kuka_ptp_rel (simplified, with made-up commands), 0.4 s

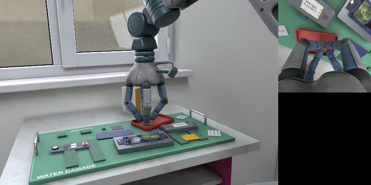R joints 24 -63 27 94 -1 59 -48, 533 198 43, -1 0 -100, 3 100 0, 19, tips 0 -19 157, 19 0 158, 0 19 157, -19 0 157. Torso joints 402. Camera -116 274 246, 98 -9 -20, -10 -99 -3

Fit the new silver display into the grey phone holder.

PTP_REL {A1 3.66, A2 -1.33, A3 -0.59, A4 -2.13, A5 -0.01, A6 2.75, A7 -2.30}
GRIP(19.5)
